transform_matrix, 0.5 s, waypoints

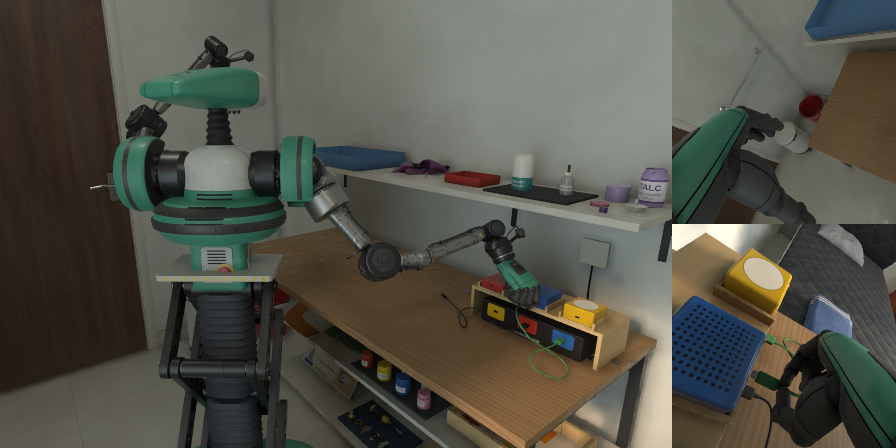R -12 -794 109, 10 -5 -99, -84 -54 -5, 0, tips 17 37 106, 19 52 108, 7 45 63, -10 43 56, -22 42 51. L 484 77 625, 0 0 -100, -100 0 0, 96, tips 15 12 123, 21 -106 124, 4 -106 125, -13 -107 122, -28 -104 102. Base. Camera -1097 -319 636, 97 2 -26, 2 -100 -1
right matrix: 0.531 -0.841 0.099 -0.012 -0.841 -0.538 -0.054 -0.794 0.099 -0.055 -0.994 0.109; gripper: 0.000; thumb: 0.017 0.037 0.106; index: 0.019 0.052 0.108; middle: 0.007 0.045 0.063; ring: -0.010 0.043 0.056; little: -0.022 0.042 0.051
left matrix: 0.000 -1.000 -0.004 0.484 -1.000 0.000 0.001 0.077 -0.001 0.004 -1.000 0.625; gripper: 0.096; thumb: 0.015 0.012 0.123; index: 0.021 -0.106 0.124; middle: 0.004 -0.106 0.125; ring: -0.013 -0.107 0.122; little: -0.028 -0.104 0.102
base: 0.000 0.000 0.000

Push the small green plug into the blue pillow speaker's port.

right matrix: 0.531 -0.841 0.099 -0.010 -0.841 -0.538 -0.055 -0.797 0.100 -0.054 -0.994 0.110; thumb: 0.018 0.044 0.103; index: 0.020 0.045 0.104; middle: 0.007 0.044 0.064; little: -0.021 0.042 0.052
